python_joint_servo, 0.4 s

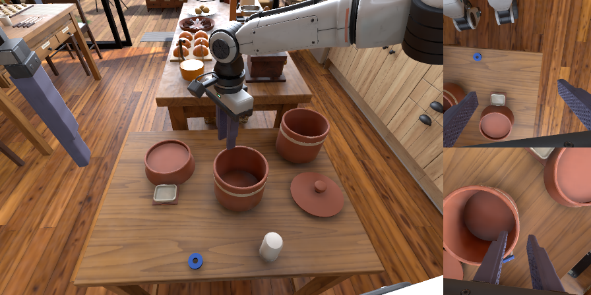R joints 107 21 -122 75 113 -70 118, 551 -143 169, 1 0 -100, 95 31 1, 32. L joints 130 43 -98 111 124 -98 68, 360 170 392, 0 0 -100, 0 100 0, 128. Torso joints 360. Base. Head -15 47. Camera 147 -20 589, 66 -18 -73, -26 -97 0
right.servo_j([1.860, 0.361, -2.122, 1.303, 1.968, -1.229, 2.057])
right.gripper.move(0.032)
left.servo_j([2.273, 0.750, -1.711, 1.938, 2.170, -1.710, 1.192])
left.gripper.move(0.128)
torso.move(0.360)
base.move(0.000, 0.000, 0.000)
head.move(-0.262, 0.820)

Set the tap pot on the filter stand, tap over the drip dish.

right.servo_j([1.838, 0.357, -2.127, 1.301, 1.952, -1.212, 2.066])
left.servo_j([2.272, 0.750, -1.711, 1.936, 2.170, -1.710, 1.192])
head.move(-0.263, 0.818)
